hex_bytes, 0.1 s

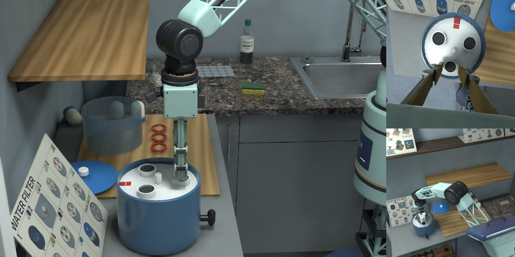R -30 749 1289, 0 100 0, -5 0 100, 54. Camera 946, 0 45 90, 100 0 0

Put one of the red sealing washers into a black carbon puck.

7EC8A17BB8017FF7F2B1F
